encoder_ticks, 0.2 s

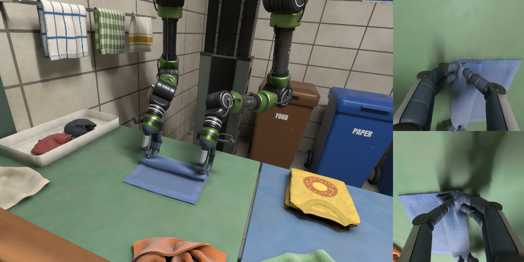R joints -25 -21 119 -21 -56 -150, 398 -119 832, 11 0 -99, -99 0 -11, 9, tips 0 -15 146, 12 12 147, -12 10 148. L joints -31 -20 118 -26 -59 -143, 391 92 830, 12 0 -99, 99 0 12, 9, tips 0 17 146, 12 -9 147, -12 -10 147. Torso joints 656. Base. Camera 1011 264 1273, -86 -29 -43, -36 93 8
1768,1808,3404,1805,1408,339,9,0,-15,146,12,12,147,-12,10,148,1697,1818,3393,1753,1382,417,9,0,17,146,12,-9,147,-12,-10,147,656,0,0,2048

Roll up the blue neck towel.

1786,1837,3397,1849,1349,298,0,0,-14,145,12,5,146,-12,3,147,1720,1847,3386,1809,1329,364,0,0,15,145,12,-2,146,-12,-4,146,656,0,0,2048
